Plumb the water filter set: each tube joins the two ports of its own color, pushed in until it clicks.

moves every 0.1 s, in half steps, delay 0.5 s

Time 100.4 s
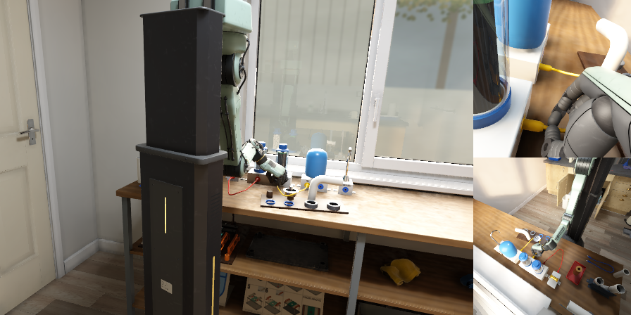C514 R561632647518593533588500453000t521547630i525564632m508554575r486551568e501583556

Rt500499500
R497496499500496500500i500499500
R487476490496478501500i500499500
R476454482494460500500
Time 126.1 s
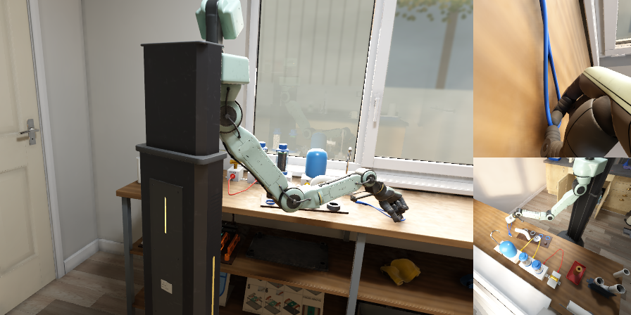C514 R680638555549576457566500575000t522546629i525563631m508554576r486551567e554606531

Rm500500501r500500501
hold
hold
Rt502514492i502488493m500499501r500499501
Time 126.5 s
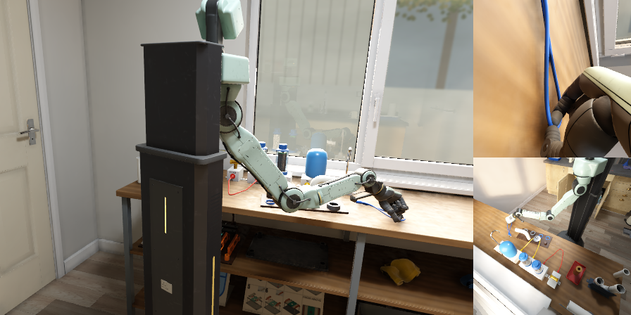C514 R680638555549576457566500575000t522546629i525563631m508555574r486552566e553606531

Rt501507495i501496496m500498505r500498504
Rt500496498i499508499m500498510r501497509
Rt499489499i496514500m499501510r500500509
Rt501488501i497514501m499500507r500498508
Rm500500506r500499505
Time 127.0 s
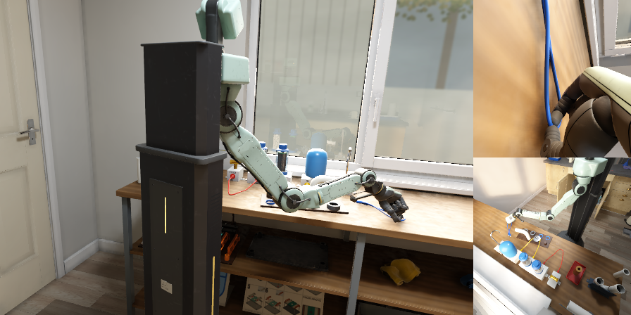C514 R680638555549576457566500575000t522545629i525563631m508555575r486552567e553606531

Rt500497500i499503500
hold
R499492503506502504500t500501500i500499500
R494470513523502515500
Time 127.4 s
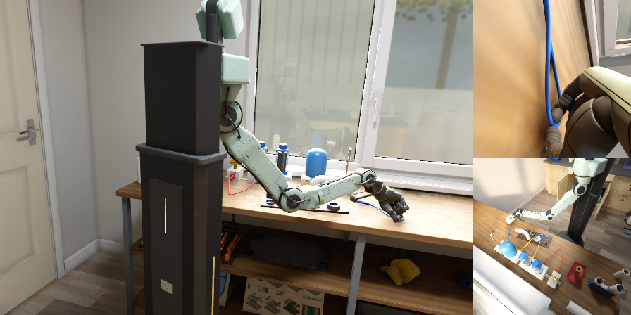C514 R680638555549576457566500575001t522542628i525570630m508553584r487550575e553606531

R489454526537502522500
R482456541544502524500
R476468554546504525500
R471482565544504526500
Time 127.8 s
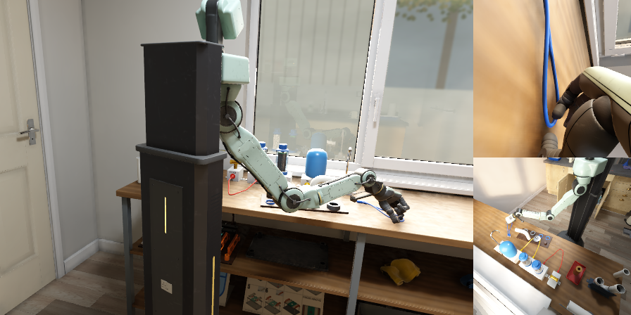C514 R680638555549576457566500575013t522534628i523579631m508553589r487549580e553606531

R472492571539506530500
R472502573535506536500
R473506568530506540500
R475506563527504543500
